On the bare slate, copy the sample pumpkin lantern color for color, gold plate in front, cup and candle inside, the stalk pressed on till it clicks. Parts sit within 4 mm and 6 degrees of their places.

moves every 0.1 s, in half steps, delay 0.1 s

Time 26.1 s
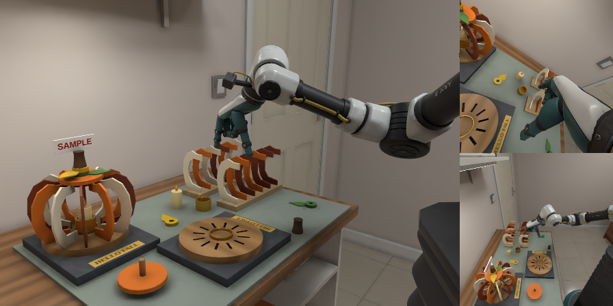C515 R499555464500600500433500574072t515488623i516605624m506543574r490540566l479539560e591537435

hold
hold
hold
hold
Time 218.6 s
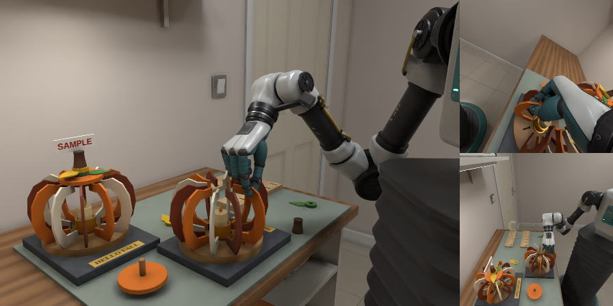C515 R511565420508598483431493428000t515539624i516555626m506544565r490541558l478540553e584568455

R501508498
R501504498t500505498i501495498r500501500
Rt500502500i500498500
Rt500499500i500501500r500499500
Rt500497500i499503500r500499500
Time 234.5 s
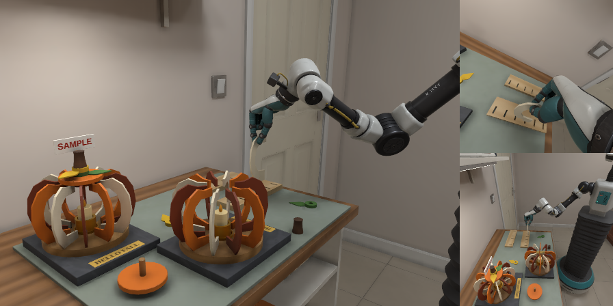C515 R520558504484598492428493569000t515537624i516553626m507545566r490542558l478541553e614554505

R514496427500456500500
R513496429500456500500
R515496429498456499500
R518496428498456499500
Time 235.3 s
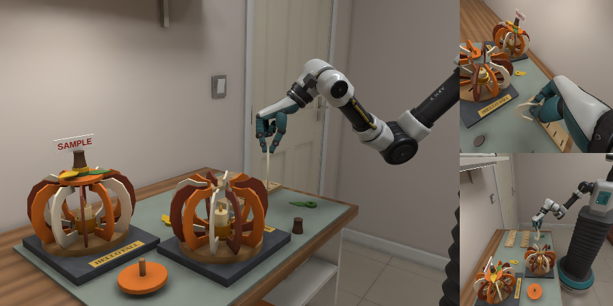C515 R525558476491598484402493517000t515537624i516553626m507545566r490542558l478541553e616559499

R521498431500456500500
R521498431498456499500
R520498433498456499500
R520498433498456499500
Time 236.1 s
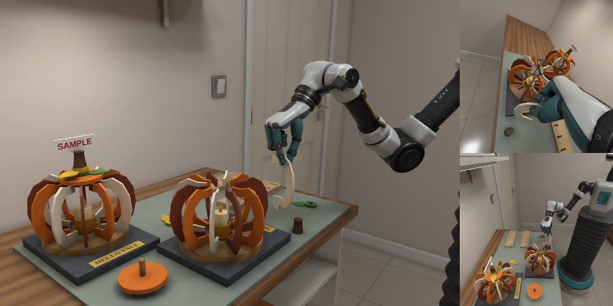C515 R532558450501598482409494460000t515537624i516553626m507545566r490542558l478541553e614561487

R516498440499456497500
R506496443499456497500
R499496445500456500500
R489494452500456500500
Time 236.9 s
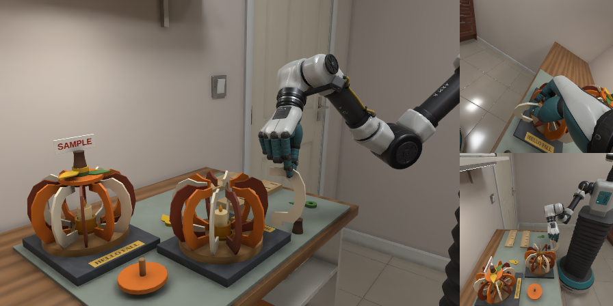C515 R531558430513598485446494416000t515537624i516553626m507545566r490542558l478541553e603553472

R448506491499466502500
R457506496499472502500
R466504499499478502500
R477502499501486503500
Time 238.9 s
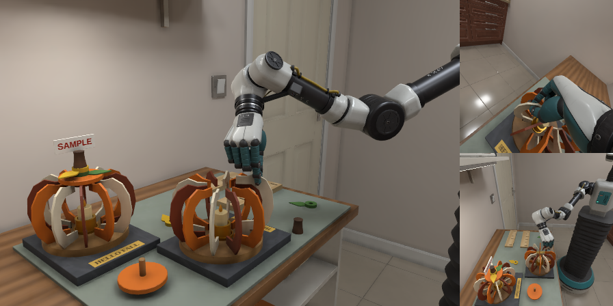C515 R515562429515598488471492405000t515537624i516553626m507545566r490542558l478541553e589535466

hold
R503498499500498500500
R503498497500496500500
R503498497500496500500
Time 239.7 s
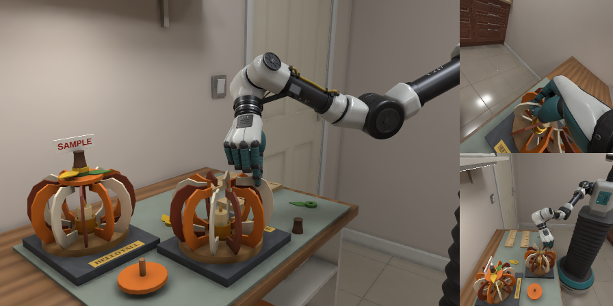C515 R515562428515598488473492404000t515537624i516553626m507545566r490542558l478541553e588534466

R503502499
R503504499
R503504499
hold
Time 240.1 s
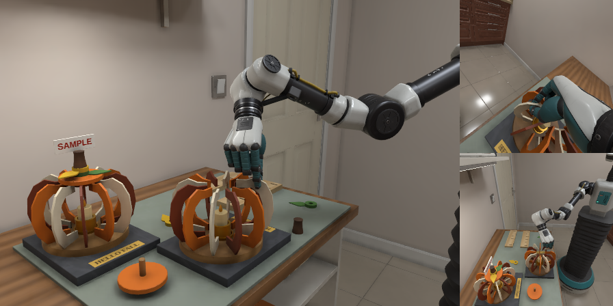C515 R515564429515598488473492404000t515537624i516553626m507545566r490542558l478541553e588534466

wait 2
R504500499
R503504499
R503508499
R503508499
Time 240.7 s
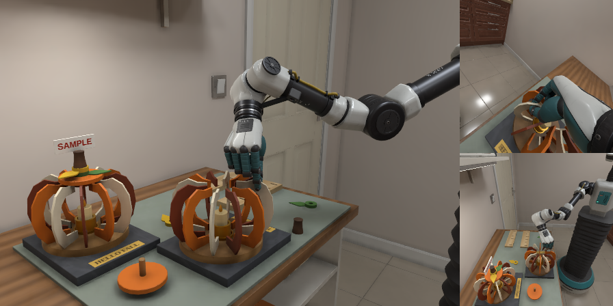C515 R515565429515598488473492404000t515537624i516553626m507545566r490542558l478541553e589535466

R504506499
R504502499t501506499i501496499
Rt500502500i500498500
Rt500499500i500501500
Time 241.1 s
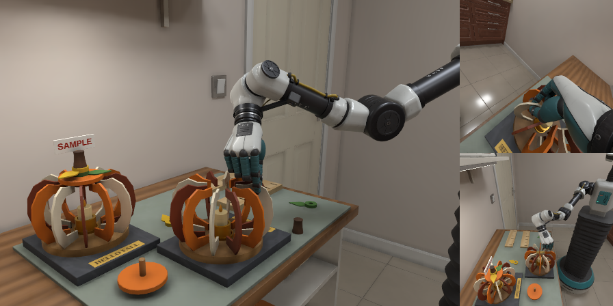C515 R515567429515598488473492404000t515537624i516553626m507545566r490542558l478541553e589535466

Rt500496500i500502500
Rt500494500i499507500
R503498499t500493500i498512499m500499504r500500502l500500502
Ri498513499m500499505l500500503
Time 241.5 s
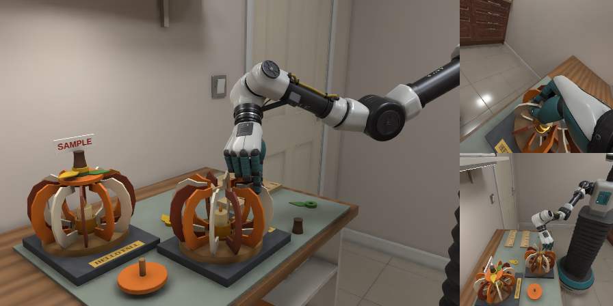C515 R515567429515598488473492404000t515533625i517553626m507545566r490542558l478541553e589535466

Rt500500499i500506498m500499507r500498506l500499503
Rt500502500i500501500m500500502l500500503
Rm500500502r500499504l500500502
Rm500500502r500500502l500500502
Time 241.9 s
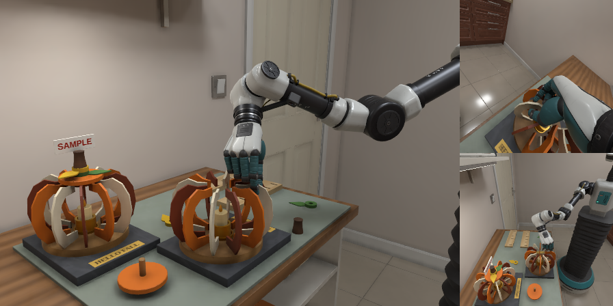C515 R515567429515598488473492404008t515531624i515563625m507543572r490540563l478540556e589535466

Rr500500502
hold
R503490499l501499502
R503480499
R504464499l500499501
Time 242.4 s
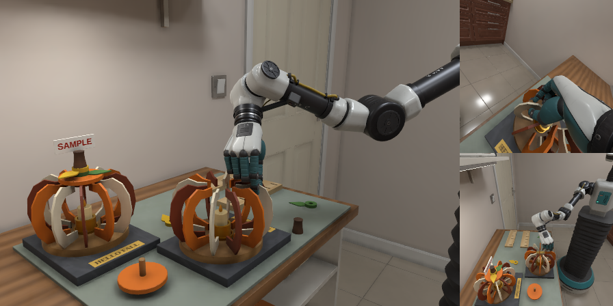C515 R515567429515598488473492404006t515531625i515562626m507543574r490540566l478540558e589535466

R504450499
R501434496501502503500
R499426491501508503500l501500500
R498434482503516503500
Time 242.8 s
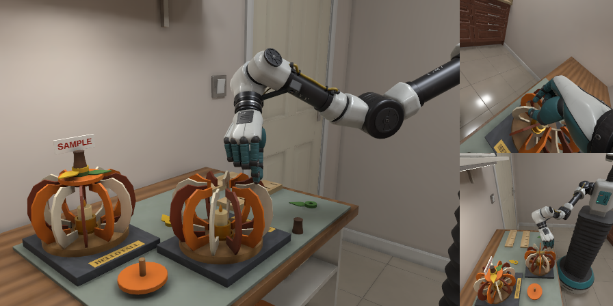C515 R515559429514598488473492404007t515531625i515562626m507543574r490540566l478539559e588533466

R498452476503522503500
R498466476503522503500
R498474480503520503500
R498480487503514503500
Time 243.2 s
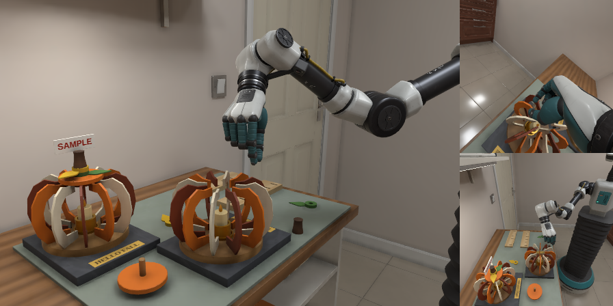C515 R513549425511599488461493408007t515531625i515562626m507543574r490540566l479539559e588532463

R501486490501510503500
hold
hold
R503496499
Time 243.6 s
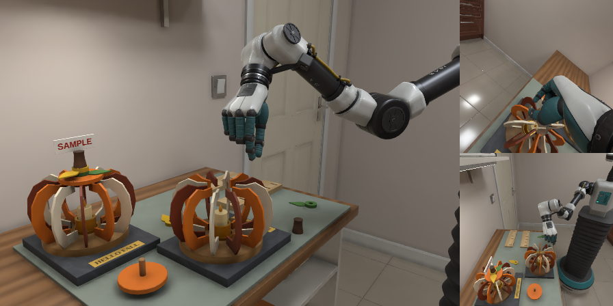C515 R513546423509599489454494411007t515531625i515562626m507543574r490540566l479539559e589533460

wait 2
Rt500499500i500502500m499500501
Rt499490502i500513502m499501510
Rt499475502i502526502m498514535
Rt500463499i505536499m498537547
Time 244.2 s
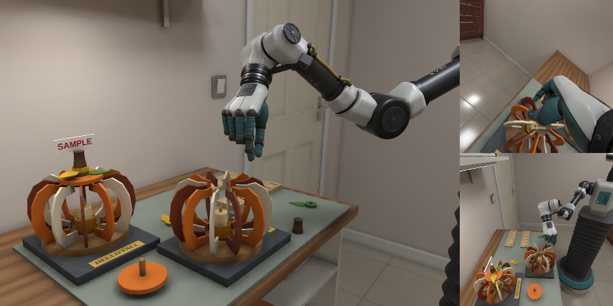C515 R513546423509599489454494411015t515526626i515569627m506543580r490540566l479539559e588533460

Rt501466497i507530497m499558539
Rt501478496i506519496m502545518
Ri504508498m502527502
Rm502512499
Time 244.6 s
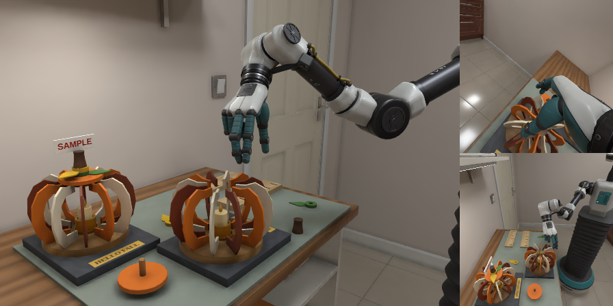C515 R513546423509599489454494411096t515489624i522604625m505597626r490540566l479539559e588533460

hold
hold
B502503497
B507510492
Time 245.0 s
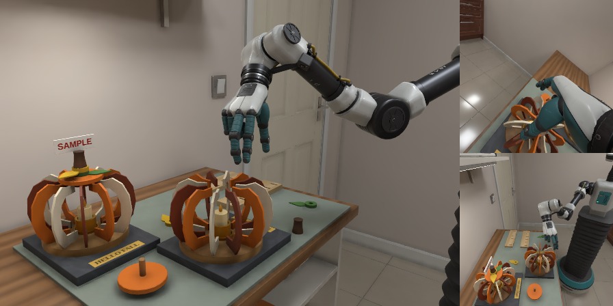C515 R513546423509599489454494411096t515488623i524606624m507606625r490540566l479539559e588533460

B513518486
B518525480
B524532474
B529538469
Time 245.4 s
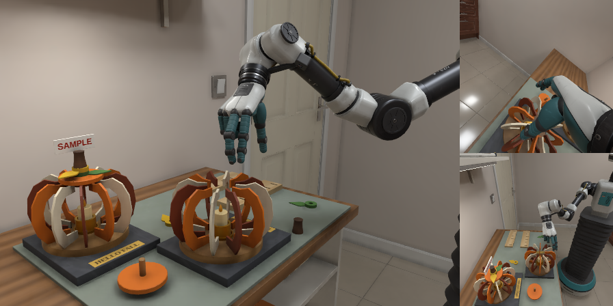C515 R510546422508599488450494413096t515488623i524606624m507606625r490540566l479539559e587533456

B533543464
B537548460
B540552457
B542555454
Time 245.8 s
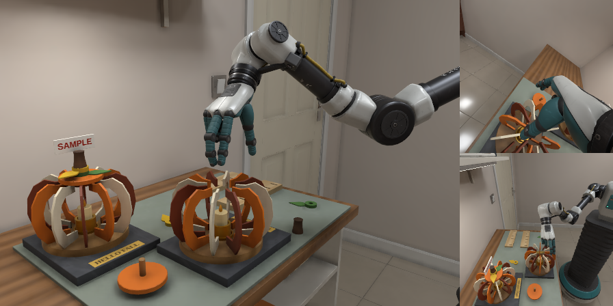C515 R502546417507599487441494419096t515488623i524606624m507606625r490540566l479539559e583533444

B544556452
B544556453
B545558452
B543556453
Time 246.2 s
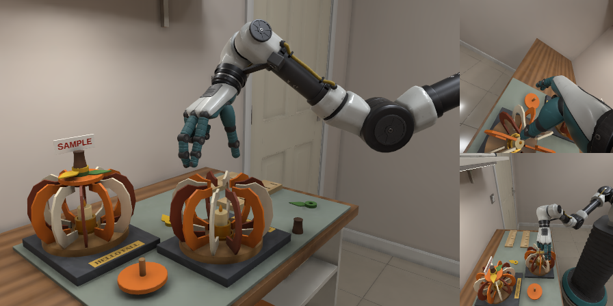C515 R492546413505599487431494428096t515488623i524606624m507606625r490540566l479539559e576533429

B542554455
B539551458
B536547461
B532543464
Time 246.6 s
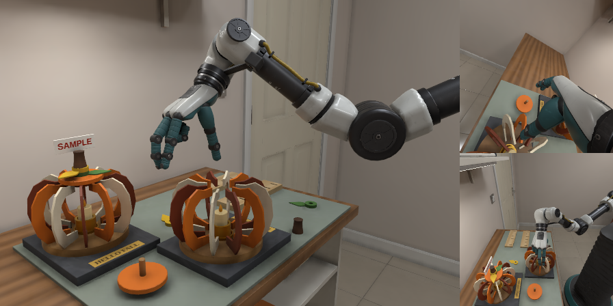C515 R481546410504599486422494437096t515488623i524606624m507606625r490540566l479539559e567533416

B528537469
B522530475
B517523481
B512516487
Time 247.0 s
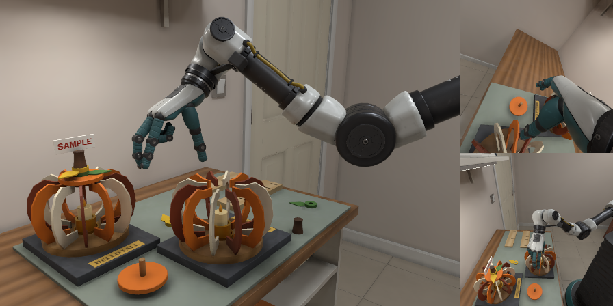C515 R474546409502599486417494444096t515488623i524606624m507606625r490540566l479539559e560533407

B506508493
hold
hold
hold
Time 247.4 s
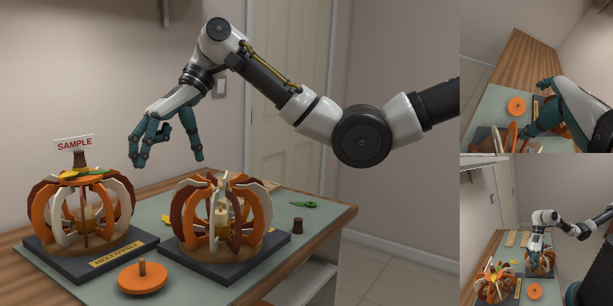C515 R473546410502599486416494446096t515488623i524606624m507606625r490540566l479539559e558533405

hold
hold
R499498496
R503496499
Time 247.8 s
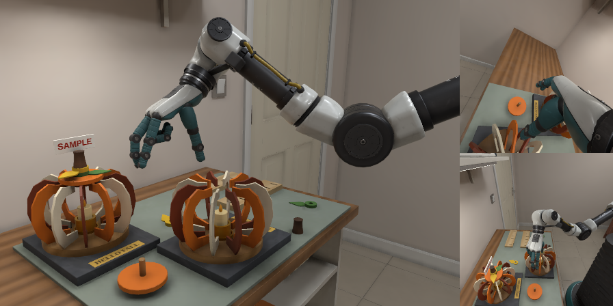C515 R473546410502599486416494446096t515488623i524606624m507606625r490540566l479539559e558533404

hold
hold
hold
R500502494500502500500t500515501i500487501m500489500
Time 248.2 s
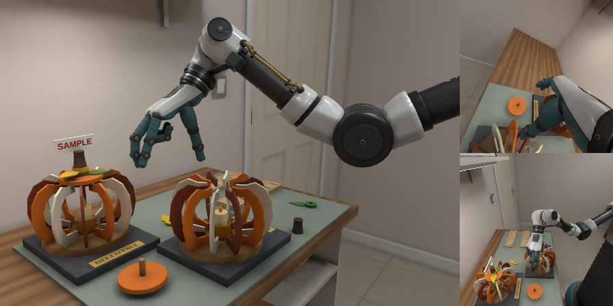C515 R474546410502599486416494446096t515488623i524606624m507606625r490540566l479539559e558533405

R495506490502506501500t500517501i500486501m500487500
R488516485503510499500t500515501i500487500m500488500
R482526484504514499500t500512500i500490500m500488500
R476540477504522499500t500514500i500488500m500488500
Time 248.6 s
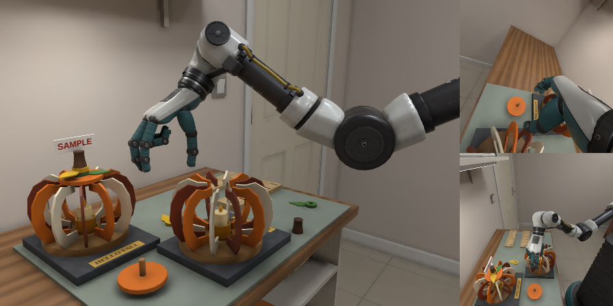C515 R472549409502599487414495450073t515504624i524591625m507593625r490540566l479539559e558534403

R473550474506526500500t500514500i500488500m500488500
R467560466508532501500t500511500i500489500m500488500
R465568465510536501500t500509500i500488500m500488500
R468580468511540499500t500508500i500493500m500488500
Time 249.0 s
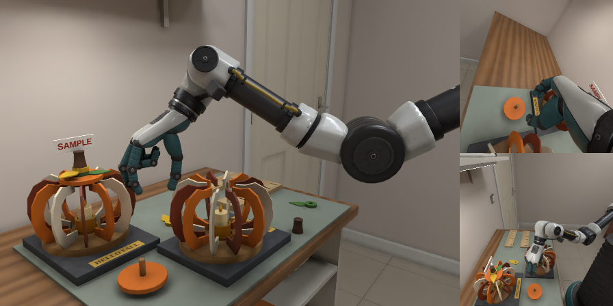C515 R466559404500600491406497466043t515519624i524576626m507578625r490540566l479539559e558537395

R475582475511538499500t500502500i500494500m500495500
R483580482509536499500t500503500i500497500m500496500
R487572487509532499500i500497500m500499500
R492558491508526501500t500506499i500496499m500497499r500500497l500500498
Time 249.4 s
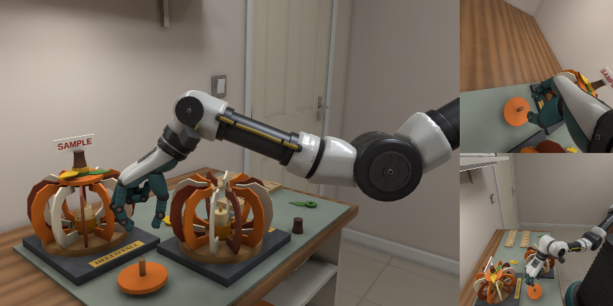C515 R461575401500600496400500490030t515524624i524569626m507569625r490540566l479539559e559541385

R497546491506520500500t500502500i500498500m500499500r499500500l499500500
R501530492504514499500t499500500i500501500r500500501l500500501
R501518492503508499500t500498500i500502500l500500501
R502506494502504501500i500501500r500500501
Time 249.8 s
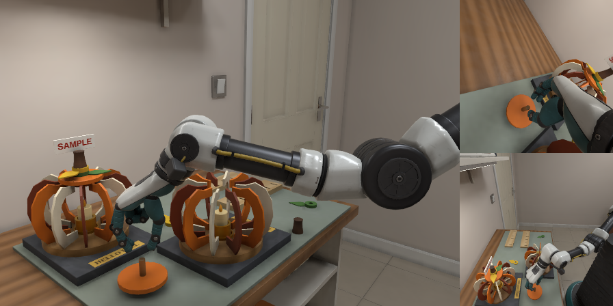C515 R460584399501600500400501503026t515527624i524567625m507568625r490540566l479539560e560543381

hold
hold
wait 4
R500498500
hold
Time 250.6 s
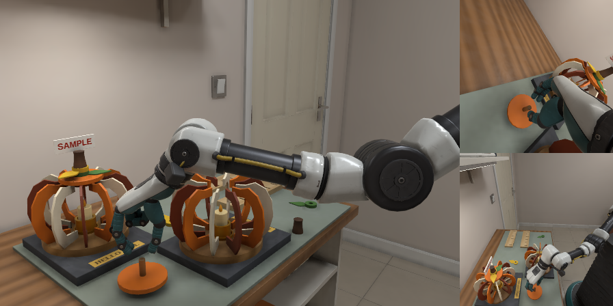C515 R460585399500600500400500504027t515526624i524568625m507568625r490540566l479539559e561543380

hold
hold
R504508499
R506520500
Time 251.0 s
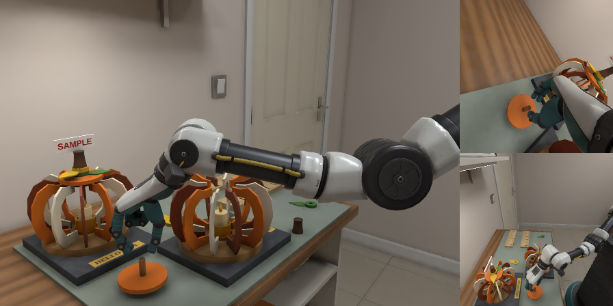C515 R459585399500600500400500504027t515526624i524568625m507568625r490540566l479539559e560543380

R507532498
R503534499
R503528499
R503518499
